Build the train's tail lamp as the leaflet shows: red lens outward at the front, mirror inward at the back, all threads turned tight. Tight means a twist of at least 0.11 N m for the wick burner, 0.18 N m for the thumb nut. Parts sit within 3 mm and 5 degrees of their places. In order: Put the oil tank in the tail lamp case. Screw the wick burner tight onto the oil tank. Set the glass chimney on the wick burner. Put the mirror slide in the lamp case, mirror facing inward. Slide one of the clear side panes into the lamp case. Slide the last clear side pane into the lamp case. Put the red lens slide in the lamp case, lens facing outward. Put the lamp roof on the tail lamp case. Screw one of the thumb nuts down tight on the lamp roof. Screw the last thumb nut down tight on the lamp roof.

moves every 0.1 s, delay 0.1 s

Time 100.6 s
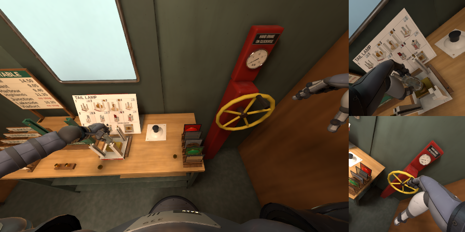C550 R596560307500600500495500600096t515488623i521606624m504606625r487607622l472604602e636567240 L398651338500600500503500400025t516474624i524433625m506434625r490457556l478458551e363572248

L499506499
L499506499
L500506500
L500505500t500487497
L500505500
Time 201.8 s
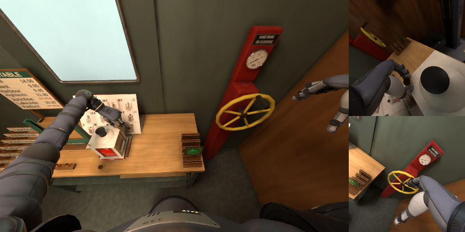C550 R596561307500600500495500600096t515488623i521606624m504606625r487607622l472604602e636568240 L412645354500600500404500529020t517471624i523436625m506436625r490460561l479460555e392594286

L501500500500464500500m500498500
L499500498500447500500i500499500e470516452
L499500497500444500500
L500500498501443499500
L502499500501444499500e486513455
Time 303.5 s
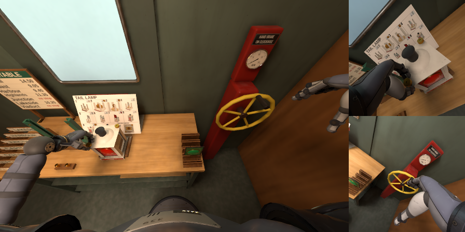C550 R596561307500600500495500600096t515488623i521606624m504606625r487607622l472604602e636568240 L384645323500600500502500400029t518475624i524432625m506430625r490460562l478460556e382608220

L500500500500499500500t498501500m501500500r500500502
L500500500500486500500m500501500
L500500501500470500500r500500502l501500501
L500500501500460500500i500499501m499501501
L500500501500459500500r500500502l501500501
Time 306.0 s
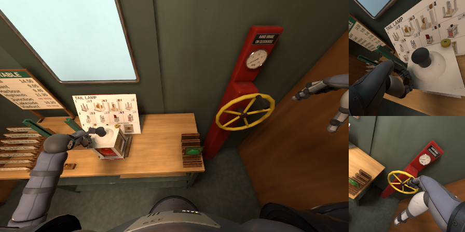C550 R596561307500600500495500600096t515488623i521606624m504606625r487607622l472604602e636568240 L384645324500600500554500416013t519467623i523441624m504437624r490459557l478458552e394620225

L498500499500514500500
L498500500500514501500
L498500499500514501500t496469485m498520491r500499499
L497500499500513500500
L496500499500512500500
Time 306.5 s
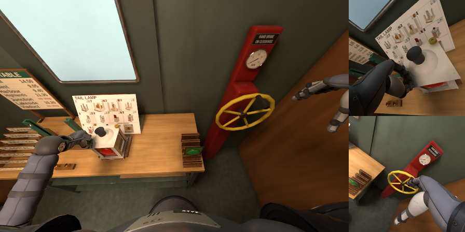C550 R596561307500600500495500600096t515488623i521606624m504606625r487607622l472604602e636568240 L385645323500600500531500405010t520465623i523444623m505437625r490458556l478458551e388615222

L495500498500512500500t494472486i498508497m501520490
L495500499500510500500
Lt492474487i499506498m502521489
hold
hold
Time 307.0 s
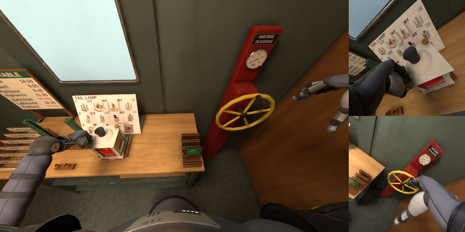C550 R596561307500600500495500600096t515488623i521606624m504606625r487607622l472604602e636568240 L385645323501600500516500401004t520462622i522448622m508437624r490457556l478458551e385611220

Lt491477489i500501500m496519491
Lt495486494m497512495
L492500499t499498499m500502499
L491500499500495501500t501501500i500499500m503499500
L492500499500483501500t500502500i500497500m501498500
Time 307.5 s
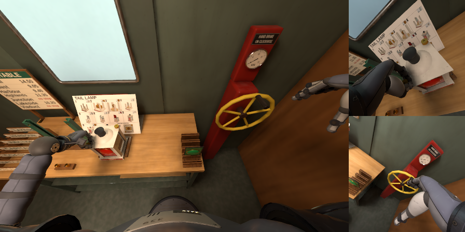C550 R596561307500600500495500600096t515488623i521606624m504606625r487607622l472604602e635568240 L385645323500600500516500401006t521463622i522449622m509436625r490457556l478458551e384611220

L493500499499471500500t499503500i500496500m501497500
L494500500499467500500t498507501i501491501m500495500r500501501l500501501
L494501500500471501500t496511501i501486502m499495499r500503503l500501504
L494501499500483501500t496509502i501483503m497495500r500502506l500501503
Lt495507501i500485502m497500500l501502506
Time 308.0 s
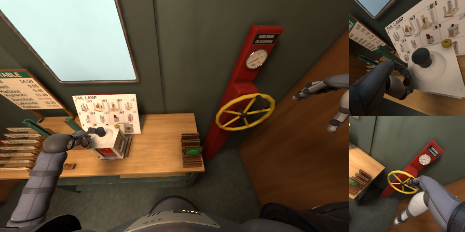C550 R596561307500600500495500600096t515488623i521606624m504606625r487607622l472604602e636568240 L384645323500600500559500419024t519472623i524436624m509429624r490459558l478460553e393620225

Lt496504501i500495501r500500503l501500503
L502500501t498501501r500500502l500499503
R501500500 Li500502500r500500502l500500502
Li500502500l501501502
Li500502500r500500502l501501502
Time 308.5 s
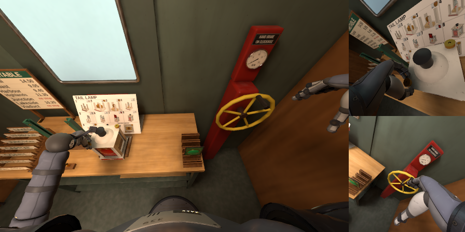C550 R596561307500600500495500600096t515488623i521606624m504606625r487607622l472604602e636568240 L384645324500600500560500420032t515477625i524429625m506430625r490460563l478460558e395620227

L499500499r500500502
R500500500 L499501498r500500502
hold
hold
hold
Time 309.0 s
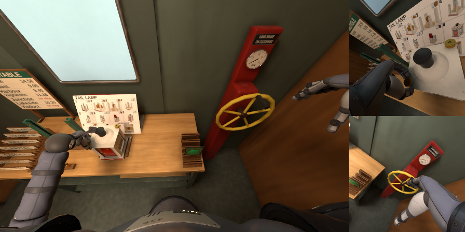C550 R596561307500600500495500600096t515488623i521606624m504606625r487607622l472604602e636568240 L383645323500600500560500420031t515476625i524430625m506430625r490460566l479461560e395620226

Lt500497499i500502500m500502500
Lt501492499
Lt502482495i499507498m500507498r500500498l500500498
Lt503473491i498513497m499511496r500500497l500500497
L499501500t503474490i498512497m499510496l501500497
Lt502481494i499506499m500507498r500500497l501499497
Lt504471487i499511496m500512495r500500497
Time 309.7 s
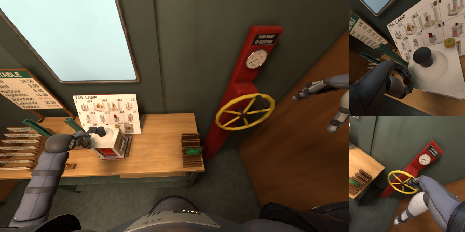C549 R596561307500600500495500600096t515488623i521606624m504606625r487607622l472604602e636568240 L384646323500600500560500420019t514469623i523436624m506434624r490460563l479461557e395620226

Lt505469486i499512496m500513495l500500498
Lt505466484i498515495m499516493r500500497l500500498
L498500501500500500500l500500498
L499500501500504500500r500499497l500499498
L499500500500510500500l500499498
L498500500500513500500
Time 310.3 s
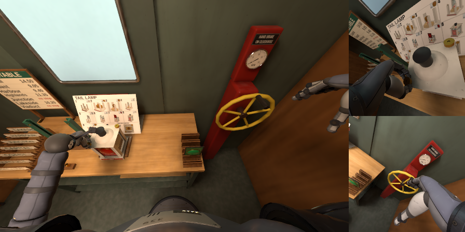C550 R596561307500600500495500600096t515488623i521606624m504606625r487607622l472604602e636568240 L384646323500600500558500419017t514468623i523437624m505435624r491460558l479460553e394620226

L499500500500514500500t505467485m500515494r499499499l500499498
L499500500500514500500
L500500500500514500500
L500500500500513500500t500467484i498516494r500499499
L501500500500512500500
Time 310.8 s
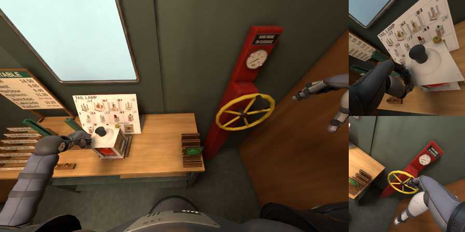C550 R596561307500600500495500600096t515488623i521606624m504606625r487607622l472604602e636568240 L383645323500600500536500407016t519467623i523436624m505437624r490458557l478458551e389615222

L501500500500512500500t497468485m500513494r500498499
L501500500500512500500
L501500500500508500500
Lt495468485
hold
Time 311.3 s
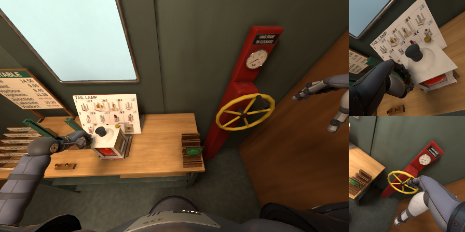C550 R596561307500600500495500600096t515488623i521606624m504606625r487607622l472604602e636568240 L383645323500600500517500401015t521467623i523435625m505437624r490457556l478458551e385610220

L501500501500501500500
Lt494468485
hold
L500500501500504500500t493468485
L500500501500507500500
L500500500500508500500t492468484
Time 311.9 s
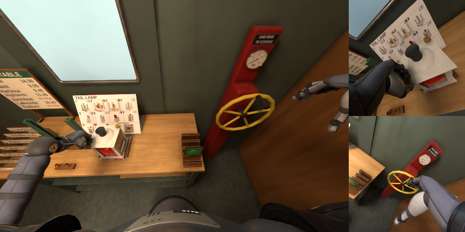C550 R596561307500600500495500600096t515488623i521606624m504606625r487607622l472604602e636568240 L384645323500600501515501401015t520467623i523435624m505437624r490457556l478458551e384610220

L500500500500509500500
L500500500499509500500t491468484
L500500500499509500500
L500500500500509500500
L500500500500509500500
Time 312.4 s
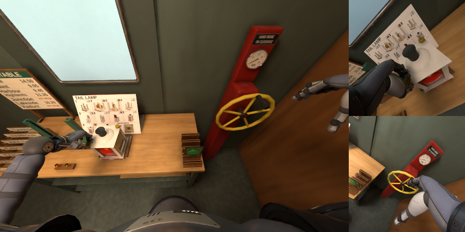C550 R596561307500600500495500600096t515488623i521606624m504606625r487607622l472604602e636568240 L384645323500600500500500400016t518467623i523435624m504437624r490457556l478458551e381606220

L500500501500506500500t491469485
hold
hold
L500500501500504500500
L500500501500507500500t491469485m502514494
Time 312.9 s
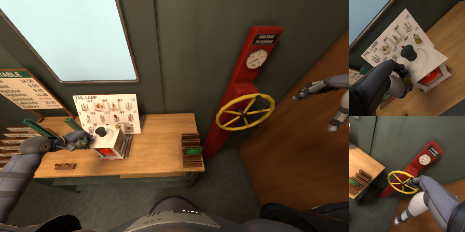C550 R596561307500600500495500600096t515488623i521606624m504606625r487607622l472604602e636568240 L383646323500600500492500400015t518467623i523436624m504437624r490457556l478458551e379605220

L501500501500508500500
L501500501500509500500
L500500501500509500500t492469485i498514495
L499500501500508500500
L499500501500508500500t498469486m500516493
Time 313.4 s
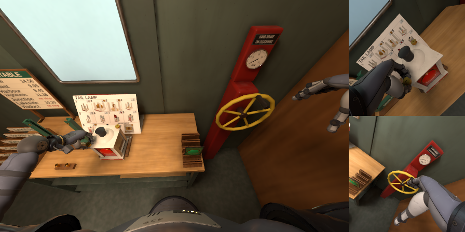C550 R596561307500600500495500600096t515488623i521606624m504606625r487607622l472604602e636568240 L384646323500600500479500402016t511467623i524437624m506435624r490457556l478458551e377602221

L500500501500508500500
Lt499468486
Lt503469486
Lt514474490i497517494m499516493
L502500497499501500500t519482493i497515495m498512495
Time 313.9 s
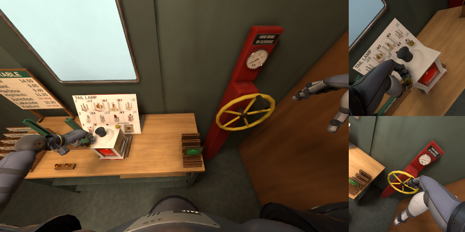C550 R596561307500600500495500600096t515488623i521606624m504606625r487607622l472604602e637568239 L384646323500600501470501405000t499451616i524440623m507441622r490457556l478458551e376601221

Lt514489496
Lm498512495
L499500496t514493498i499510497m499512495
Lt513497501i499508498m500510497
Lt512501503i499506499m500508498
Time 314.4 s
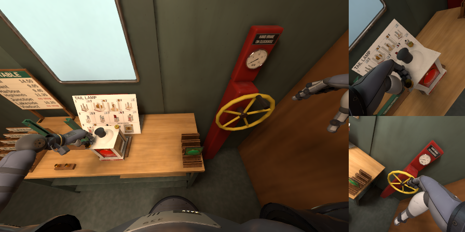C550 R596561307500600500495500600096t515488623i521606624m504606625r487607622l472604602e636568240 L384645323500600500469500405000t504445615i523443623m506441624r490457556l478458551e376601222

Lt512505504i499504499m500506498
Lt511507505i500503500m499505498
Lt511509506i500502500m499504499
Lt510510506i500501500m499503499r500501501l500500501
Lt510511506r500501502l500501502
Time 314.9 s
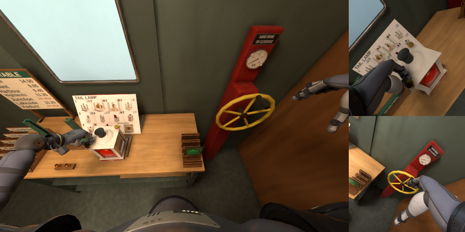C550 R596561307500600500495500600096t515488623i521606624m504606625r487607622l472604602e636568240 L383645323500600501469501405000t506447617i523443625m507440626r490457556l478458551e376600222

Lr500501503l501501503
Lt508511505i500501500r500501504l501501503
Lt507512505m500503498r500501502l501501502
L502503496t506516505i500497500m500500498r500502503l501501502
L502504496499497500500t505522505i500491500m500494499r500501505l501502503
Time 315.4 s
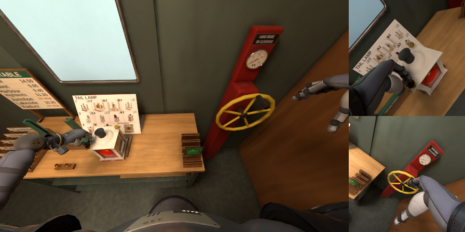C550 R596561307500600500495500600096t515488623i521606624m504606625r487607622l472604602e636568240 L383645323500600501469501405000t509449619i523443625m506440626r490458560l479460554e376600222

L502504495499485500500t504526505i500487500m500491499r500501505
L502504495499473499500t505528505r500500504l500501503
L502503494499468499500t506531506m500495500
L503503493499467499500t508535506
L504503492499467500500t509538506l500499501
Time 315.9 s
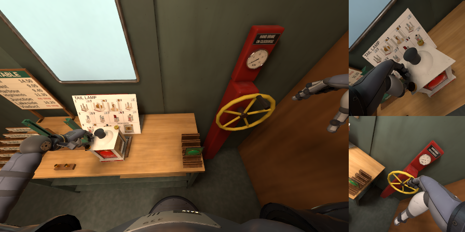C550 R596561306500600500495500600096t515488623i521606624m504606625r487607622l472604602e637568239 L383645324500600501500501400009t510455618i523431625m507431625r490460565l479462558e380605219

L505503492499467499500t511542506e528528506
L506503492499467499500t513545506
L509503492499470499500t514548505
L511504492499481499500t514549504
Lt514548503
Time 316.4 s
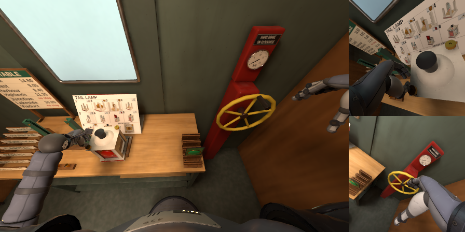C550 R596561306500600500495500600096t515488623i521606624m504606625r487607622l472604602e638568239 L382645324499600501555502417015t513460619i523430625m506430625r490460566l479461559e393618224

Lt516548502
L516505492t513549502
L517505492t505528505i500503500m500503500
L517506491t502510503i500504499m500505499r500500499
Lt503497499i499509498m499510497r500500497l500500497
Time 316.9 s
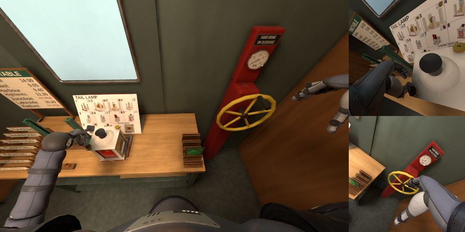C550 R596561306500600500495500600096t515488623i521606624m504606625r487607622l472604602e638568239 L382644324498600501560502420015t514461621i523431625m506431625r490460566l479461559e395619226

L513504491t505489496i498514496m499514495l501500497
L509502493t506488495i498516495m499515494r500500497
L506501496t506492497i499513496m500513495r500500497l501499498
L505501497500501499500t506492497i499510497m500515494r500500497l500500498
L505500496500506500500t506495498i499507498m500515494r500500497l500500498
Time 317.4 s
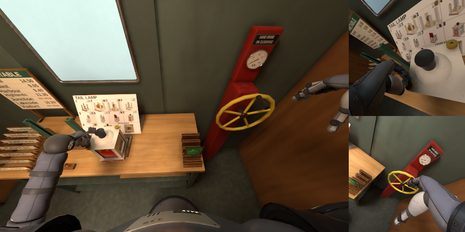C550 R596561307500600500495500600096t515488623i521606624m504606625r487607622l472604602e637568240 L383646323500600500560501420000t512445614i522446621m506438624r490460562l479461556e394619225

L506500496499511500500t506493497i499507498m499516493r500500497l500500498
L506500496499514499500t506494497m498516493l500499498
L506500495500514499500t505495499i499507498m498516494r500499497l500499498
L506501495500514500500t505498501i499505499m499514495l500499498
L506501494500514500500t505502502i499504499m500513495
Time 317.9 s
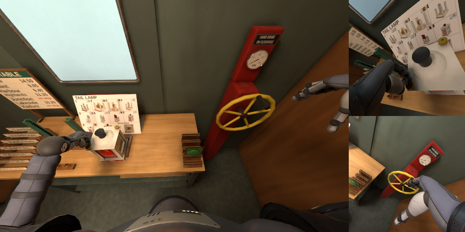C550 R596561307500600500495500600096t515488623i521606624m504606625r487607622l472604602e637568239 L384646322500600500544500410000t512444615i523446623m506438625r490460558l479460553e391616221

L507501494499513499500t504505503i500503499m499511496r499499499l500499499
L507501493499512499500t504509505i500502500m499509497
L507501493499512499500t504512506i500501500m499508497r499499499
L507502492499511499500t504514507i500500501m500507498r500499500
R503500497 L507502492499507499500t504515507r500499501l500500501
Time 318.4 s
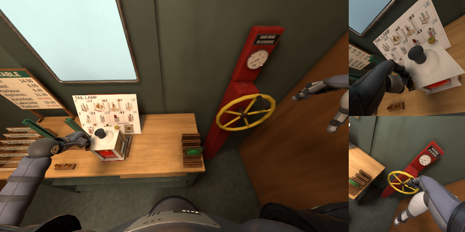C550 R596561306500600500495500600096t515488623i521606624m504606625r487607622l472604602e637568239 L384645321499600501522501402000t511444616i523444624m506438626r490458556l478458551e386610218

Lt504516507i500499500m500506498r500500502l501501502
Lt504517507m500506498r500501503l501501503
Lr500501504l501501503
L502498497500500500500t504520507i500499500m500504498r500501504l500501503
Ll500501503
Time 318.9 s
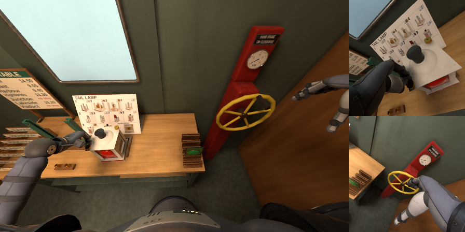C550 R596561307500600500495500600096t515488623i521606624m504606625r487607622l472604602e637568239 L384645321500600501516501401000t511444616i523443625m506438626r490459559l479459554e384609217

hold
L504499495r500500501
Lt503517507r500500501
L506501492t503519507i500497501m500500499r500500502l501500501
L508503490t503524507i500492501m500495500r500500502l501500502
L508503490498500499500t503529508i500489501m500492500r500500502l500500502
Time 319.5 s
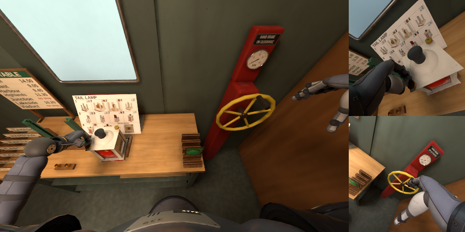C550 R596561307500600500495500600096t515488623i521606624m504606625r487607622l472604602e637568239 L383645322499600501516501401000t512447617i523442625m506439626r490459563l478461557e384609217

L508503491498500499500t503532508i500491500m500492500r500500502l500500502
Lt503539509m500495500
Lt505544509r500501501
Lt506548509
Lt508551507
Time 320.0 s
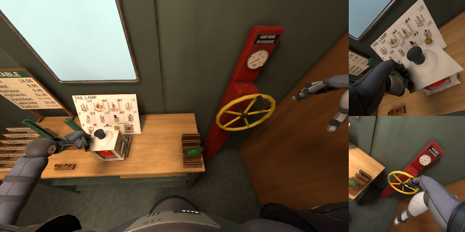C550 R596561307500600500495500600096t515488623i521606624m504606625r487607622l472604602e637568239 L384645322499600501516501401006t510451616i524430625m506430626r490459566l479461559e384609217

Lt511551506
Lt514549504
Lt518544502
L507508491498498498500t520540501
L507509492499487498500t522535499
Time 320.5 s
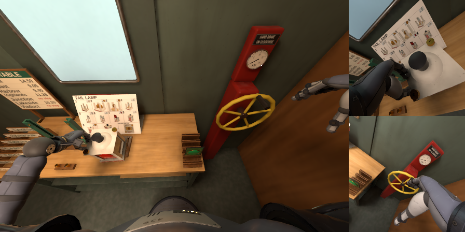C550 R596561307500600500495500600096t515488623i521606624m504606625r487607622l472604602e637568239 L383644322498600501515502401026t508474623i523434625m506431625r490460566l479461560e383608218

L507509493499474498500t521533499i501495501
L509509493498467498500t518532499i501494501m500498500
R504500498 L512509493498466498500t518531499i501493501m500499500
L514509494499476498500t519531500i500493502
Li500493502
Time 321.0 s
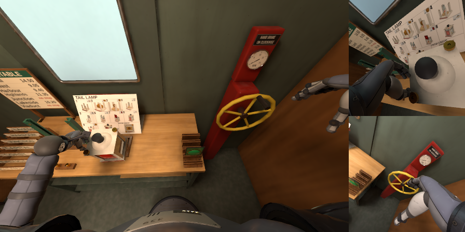C550 R596561307500600500495500600096t515488623i521606624m504606625r487607622l472604602e638568240 L382643322498600501552502415027t505474623i524433624m506430625r490460566l479461560e392617222

Lt521533501i500493502
R504501499 Lt522533501
L513510495t520532501i500493501
L513510496i500492502
L512510497t524531502
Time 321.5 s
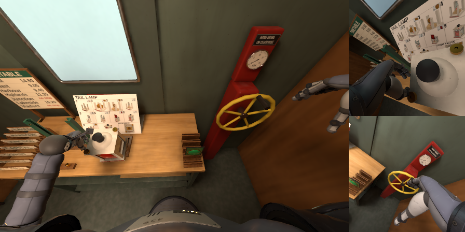C550 R596561307500600500495500600096t515488623i521606624m504606625r487607622l472604602e637568240 L383643322498600503558503419026t504471622i524432625m506430625r490460566l479461560e394619223

L512510498497498498500
L511510499t523531502
R502501501 L510510499t521530501i500494501
L511509500t523529501i500503499
L511509500499498498500t524528501i500505499
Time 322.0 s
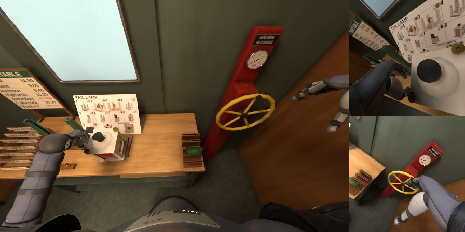C550 R596561307500600500495500600096t515488623i521606624m504606625r487607622l472604602e637568240 L382643323498600501559502419031t506473623i524424627m506430625r490460566l479461560e393618225

L511509501t522528501i500505499
L511509501t522527501
L512508501t523527501
L512508499
Lt522527501
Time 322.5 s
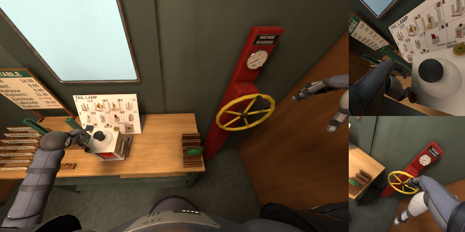C550 R596561307500600500495500600096t515488623i521606624m504606625r487607622l472604602e637568240 L381643325499600500559501419028t509473622i524430626m506430625r490460566l479461560e393618227

hold
Lt521527501
hold
L512508498
L511508499
L510508500
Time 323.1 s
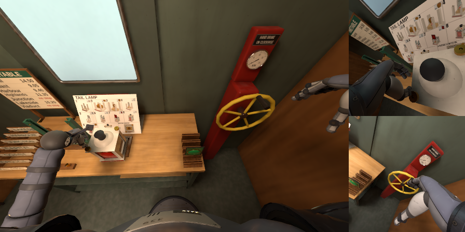C550 R596561307500600500495500600096t515488623i521606624m504606625r487607622l472604602e637568240 L381643325499600500559501419028t511473622i524430626m506430625r490460566l479461560e393618228

L509507500
L509506500
L509506500t518528501
L509505500
L508505500
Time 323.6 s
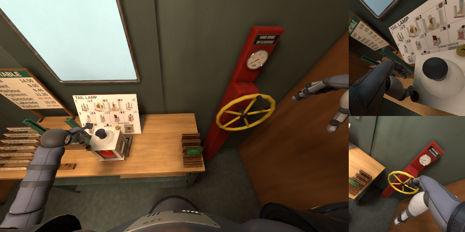C550 R596561307500600500495500600096t515488623i521606624m504606625r487607622l472604602e637568240 L380643327499600500559501420029t516473623i524430626m506430625r490460566l479461560e393618229

L508505500
L509504500t514526500
L509503501
L508503501t513524500
L508503501
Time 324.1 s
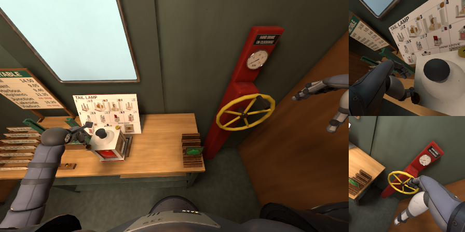C550 R596561307500600500495500600096t515488623i521606624m504606625r487607622l472604602e637568240 L379643329499600500559500420033t518478624i524430626m506430625r490460566l479461560e392618231

Lt507520500
L501499500t494495501
L498500500t490482501
Lt489480500
Lt490484499
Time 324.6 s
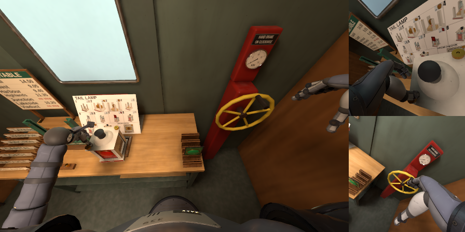C550 R596561307500600500495500600096t515488623i521606624m504606625r487607622l472604602e636568240 L380644329500600500560500420043t524488625i524430626m506430625r490460566l479461560e392619232

Lt492489499
Lt492493499
Lt495500500i500497500m500497500
L500495500t499504500
L500490501t501506500
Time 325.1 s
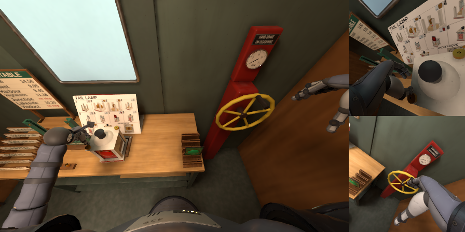C550 R596561307500600500495500600096t515488623i521606624m504606625r487607622l472604602e636568240 L380644329500600500560500420030t513474624i524428626m506428625r490460566l479461560e392619232

L501487502t502506500
L502487500t501503500
L504492494500499500500
L506497487
L507500484500499500500
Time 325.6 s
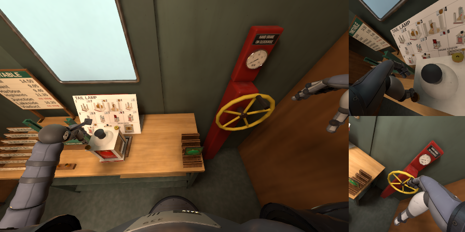C550 R596561307500600500495500600096t515488623i521606624m504606625r487607622l472604602e636568240 L381638327500600500561500421038t515480624i524427626m506427625r490460566l479461560e391618233

L506501483500498500500
L506501484
L506501486500499500500
L503501491
hold
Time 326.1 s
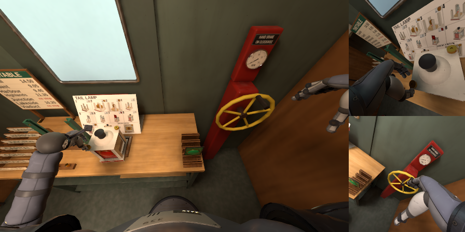C550 R596561307500600500495500600096t515488623i521606624m504606625r487607622l472604602e636568240 L384639319500600500563501422038t515480624i524427626m506427625r490460566l479461560e393619225

hold
hold
hold
hold
L501500501
hold
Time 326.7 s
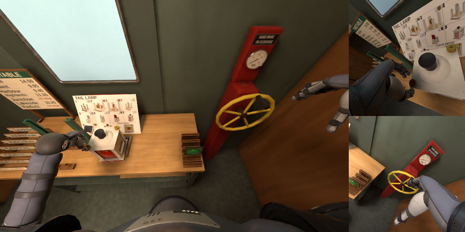C550 R596561307500600500495500600096t515488623i521606624m504606625r487607622l472604602e636568240 L384639319500600500563500422038t515480624i524427626m506427625r490460566l479461560e393619224

hold
L500500500
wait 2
L500506500
L499513500
L499516500
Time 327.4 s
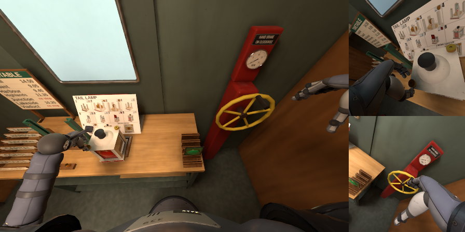C550 R596561307500600500495500600096t515488623i521606624m504606625r487607622l472604602e636568240 L384640320500600500563500422038t515480624i524427626m506427625r490460566l479461560e393619224

L500514500
L500509499
hold
L500501500
hold
